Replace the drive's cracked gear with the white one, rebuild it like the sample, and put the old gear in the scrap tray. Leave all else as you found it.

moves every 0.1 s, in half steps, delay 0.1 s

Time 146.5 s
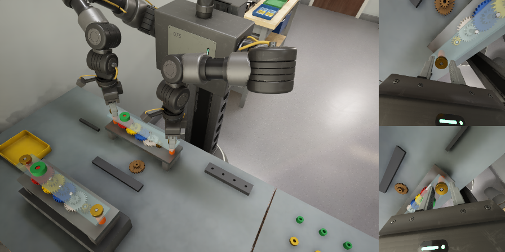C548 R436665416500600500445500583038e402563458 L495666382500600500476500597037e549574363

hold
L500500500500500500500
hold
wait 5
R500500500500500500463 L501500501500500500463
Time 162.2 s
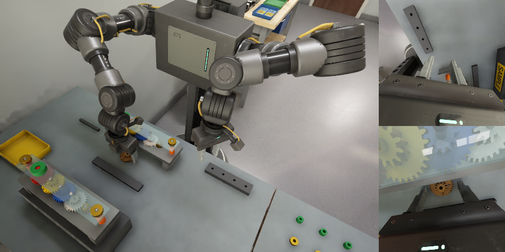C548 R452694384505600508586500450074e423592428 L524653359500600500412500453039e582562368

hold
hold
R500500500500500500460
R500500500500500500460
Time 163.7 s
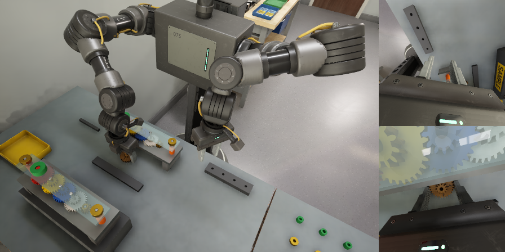C548 R451694384505600508587500450058e423592428 L524653359500600500412500453039e582562368

R448450483499502501500
R418450487496502504500
R395456492493500504500e451472533
R383464496493500504500e441488534
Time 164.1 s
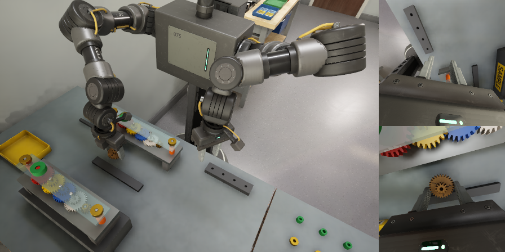C548 R439685381503600506586501449058e421587430 L524653359500600500412500453039e582562368

R378480500493500504500e436504534
R377488505494502506500e439510534
R378494506494502506500e441516534
R378496506494500506500e446522533
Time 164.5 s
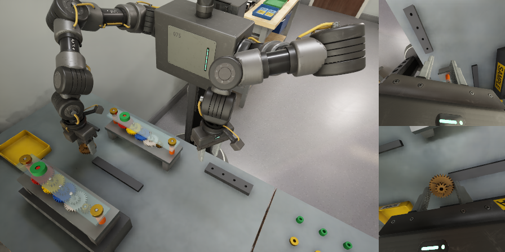C548 R414681382500600502586501449058e408586438 L523652359500600500412500453039e582562368

R378496506493500504500e450522532
R378496506491500505500e457520527
R378496506493502507500e463524525
R380496508494502506500
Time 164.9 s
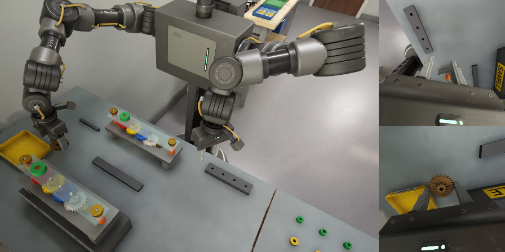C548 R389680383497600496586501449058e397591444 L523653359500600500412500453039e582562368

R381496506494500506500
R385494505493500504500e487526504
R408494505494500506500e492526500
R432498504496502504500e496522499
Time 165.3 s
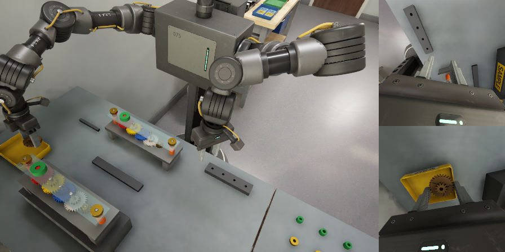C548 R365679385494600492585501448058e393596447 L524653359500600500412500453039e582562368

R466498499e501512496
hold
R501498499
hold
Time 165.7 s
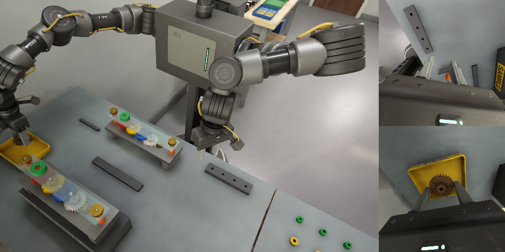C548 R358679385493599491585501448058e393599446 L524652359500600500412500453039e582562368

R499502501
R501516504500496500500
R504534504501494499500
R504548504
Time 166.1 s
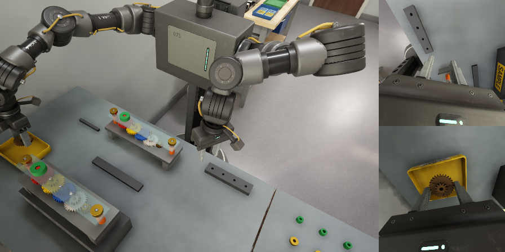C548 R359682386493599491586501450058e392601446 L524652359500600500412500453039e582562368

R501552501
R500548500e499538496
R500536500e501534496
R501520501
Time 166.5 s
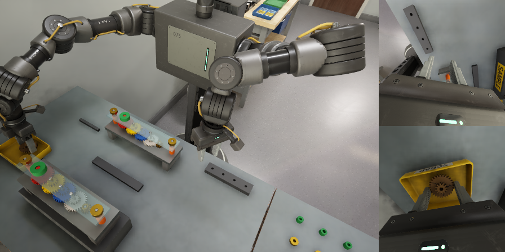C548 R359691386494599492587501450058e392606446 L523653359500600500412500453039e582562368

hold
hold
hold
R500500500500498500514
R500500500500498500511
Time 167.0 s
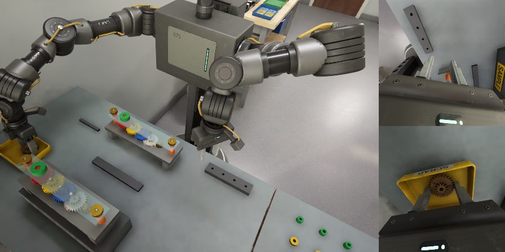C548 R359693386494599492587501450058e391608446 L524652359500600500412500453039e582563368

hold
hold
R500496500
R501478499
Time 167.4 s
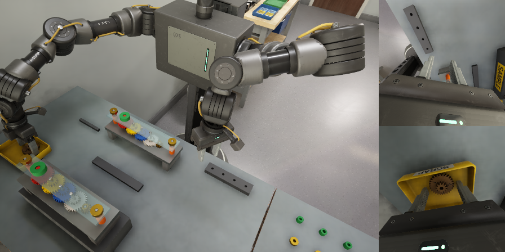C548 R359693386494599492587501451069e391608446 L524652359500600500412500453039e582563368

R500454500
R503424503
R505402509503500500500
R518390522506502497500
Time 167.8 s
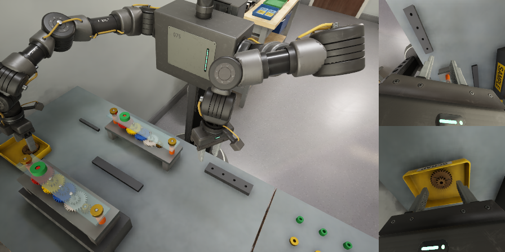C548 R359684386494599491587501451069e392603447 L523653359500600500412500453039e582563368

R529394536509502495500
R536396546509500492500e501414533
R534406547509500492500e508412534
R529424542509500495500e512428527
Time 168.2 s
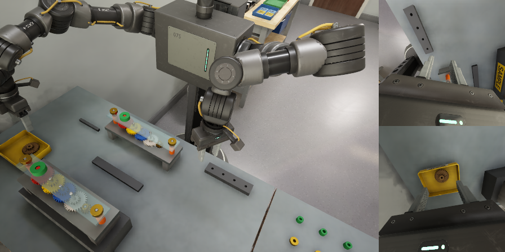C548 R364662392497600496587501450069e392587451 L524653359500600500412500453039e582562368

R522448532507500496500e512452516
R512472516
hold
R499500501501500499500
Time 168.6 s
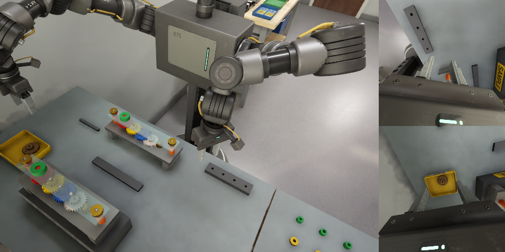C548 R369650398500600500587500451069e394576456 L524652359500600500412500453039e582562368

hold
hold
R503500500
hold
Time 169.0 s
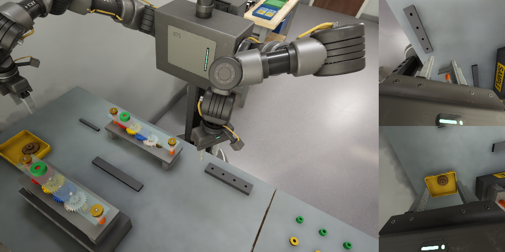C548 R369650398500600500587500450069e395576455 L524652359500600500412500453039e582562368

hold
hold
hold
hold
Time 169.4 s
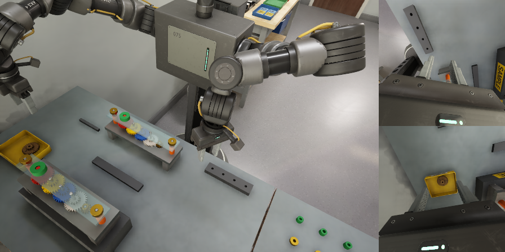C548 R369650398500600500587500451069e395576455 L523653359500600500412500453039e582562368

hold
hold
hold
hold
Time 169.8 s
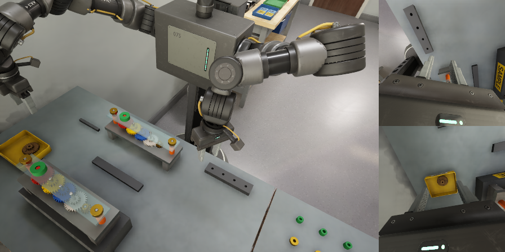C548 R369650398500600500587500451069e395576455 L524652359500600500412500453039e582562368

done
